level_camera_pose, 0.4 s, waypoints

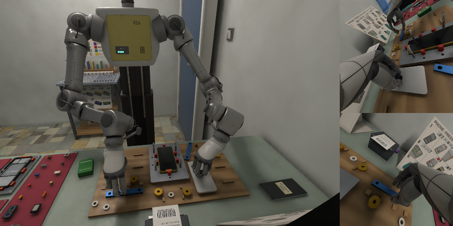R -166 497 412, 1 100 -2, 15 -3 -99, 28, tips 15 29 134, 25 73 136, 7 73 135, -11 44 71. L 129 501 487, -2 100 -2, 78 3 62, 15, tips 16 -35 134, 25 -67 135, 7 -65 136, -11 -44 71. Base. Camera 544, 0 45 89, 100 -1 0
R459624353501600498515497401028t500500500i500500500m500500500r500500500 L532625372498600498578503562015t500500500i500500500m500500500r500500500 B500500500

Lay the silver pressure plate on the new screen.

R459624353501600497515497401029i500501500m500501500 L532625372498600498578503562000t500489497i499506499m500506497r500500495
